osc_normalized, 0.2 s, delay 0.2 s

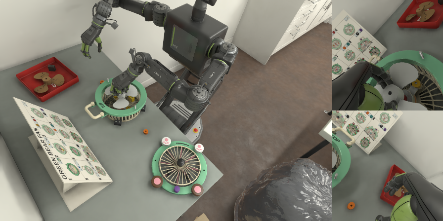R 440 -314 195, -2 0 -100, 100 0 -2, 50, tips 15 14 124, 23 79 125, 7 80 125, -10 40 65, -21 39 59. L 470 -65 123, -1 -1 -100, -92 39 0, 31, tips 15 -23 124, 24 -68 125, 6 -68 125, -10 -43 56, -22 -42 51. Base. Camera 921 536 962, -50 -35 -79, -68 72 12

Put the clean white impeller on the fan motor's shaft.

[0.000, 0.000, 0.000, 0.000, 0.000, 0.000, -0.04, 0.000, 0.000, 0.000, 0.000, 0.000, 0.000, 0.000, 0.000, 0.000, 0.000, 0.000, 0.000, 0.000, 0.000, 0.000, -0.001, -0.001, -0.058, 0.000, 0.000, 0.000, 0.67, 0.000, 0.000, 0.000, 0.000, 0.000, 0.000, 0.000, 0.000, 0.000, 0.000, 0.000, 0.000, 0.000, 0.000, 0.000, 0.000, 0.000, 0.000]
